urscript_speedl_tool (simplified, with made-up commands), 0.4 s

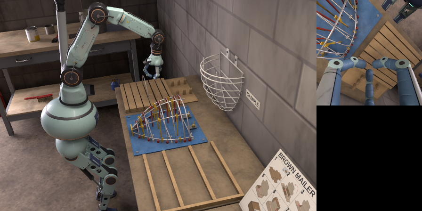R -89 854 1695, -17 98 -5, -36 -1 93, 16, tips 0 -16 132, 14 8 132, -14 8 133. Base. Camera 1871, -4 53 85, 100 7 0

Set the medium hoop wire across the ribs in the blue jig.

speedl(in_tool([-0.020, 0.206, 0.018, 0.20, 0.29, -1.24]), a=5)
rq_move(226)
set_thumb([0.000, 0.000, 0.000])
set_index([0.000, 0.000, 0.000])
set_middle([0.000, 0.000, 0.000])
set_base([0.000, 0.000, 0.000])
